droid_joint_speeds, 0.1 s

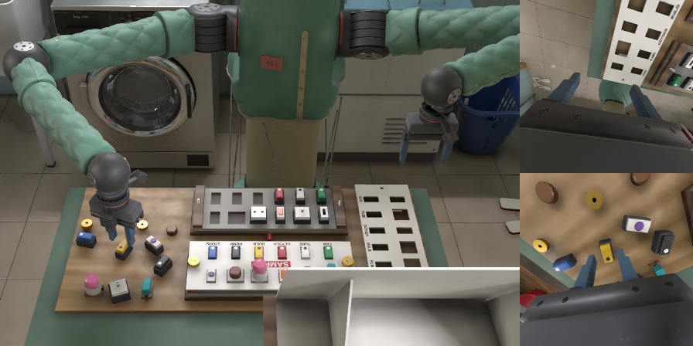R joints 102 56 -98 99 -83 90 -119, 801 -363 68, 0 0 -100, 32 95 0, 38. L joints 138 65 -123 124 112 -90 57, 592 342 182, 0 0 -100, 7 -100 0, 90. Torso joints 517. Base. Camera 1801 -2 1232, -73 -3 -68, -6 100 2

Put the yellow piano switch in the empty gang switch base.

[-0.06, 0.00, -0.01, -0.01, -0.04, -0.06, 0.03, 0.66, 0.00, 0.00, 0.00, 0.00, 0.00, 0.00, 0.00, 0.18, 0.000, 0.000, 0.000, 0.00]
